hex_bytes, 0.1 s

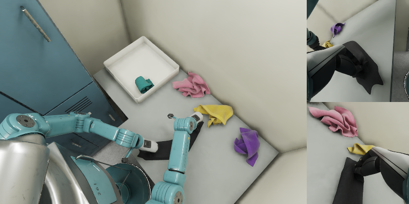R 154 916 302, 1 100 0, 79 0 62, 0, tips 12 45 124, 21 44 124, 1 50 126. L -81 919 158, -8 100 0, -100 -8 4, 0, tips 16 -44 122, 17 -57 125, 4 -52 122. Base. Camera 1744, -6 90 43, 100 7 0

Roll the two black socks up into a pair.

7F8810801800800800F2B7F57288388078AE81C7FC8838198038037FF80E809801E517F28C182D80275F82180079D80E800800800
